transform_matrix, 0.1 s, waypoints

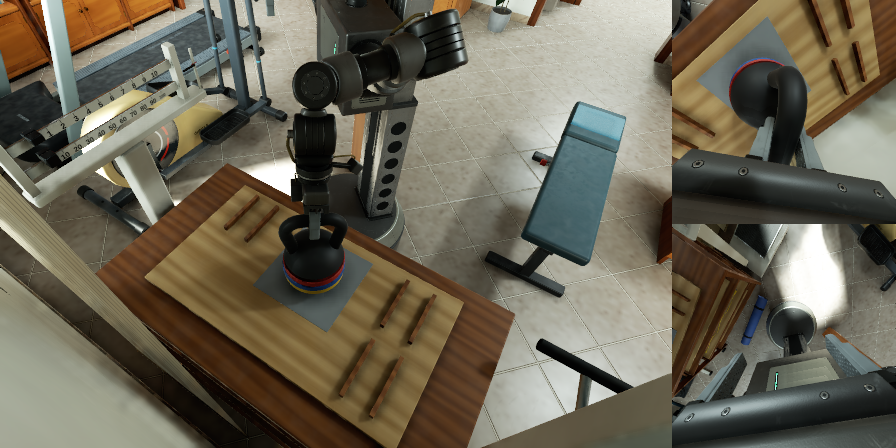R 317 11 389, 0 0 -100, 0 -100 0, 110. L 344 685 220, 8 27 -96, 12 95 28, 28. Base. Camera 444 1147 854, -19 -58 -79, -96 26 4
right matrix: 1.000 -0.001 -0.001 0.317 -0.001 -1.000 -0.001 0.011 -0.001 0.001 -1.000 0.389; gripper: 0.110
left matrix: -0.989 0.120 0.083 0.344 0.138 0.953 0.269 0.685 -0.047 0.278 -0.959 0.220; gripper: 0.028
base: 0.000 0.000 0.000

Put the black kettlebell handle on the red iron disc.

right matrix: 1.000 -0.001 0.000 0.317 -0.001 -1.000 0.001 0.010 0.000 -0.001 -1.000 0.389
left matrix: -0.989 0.120 0.084 0.344 0.138 0.953 0.269 0.684 -0.047 0.278 -0.960 0.214; gripper: 0.000
base: 0.001 0.000 0.000
